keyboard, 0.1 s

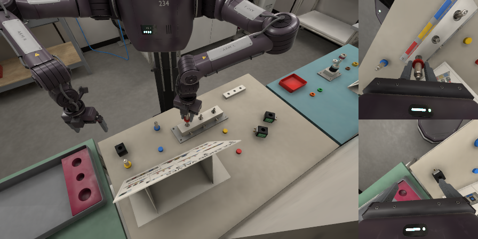R -381 617 398, 0 100 0, 100 0 1, 110. L 24 660 484, 0 100 0, 91 0 -41, 31. Base. Camera 1620, -2 81 58, 100 2 0

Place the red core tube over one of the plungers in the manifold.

L> d1 x31
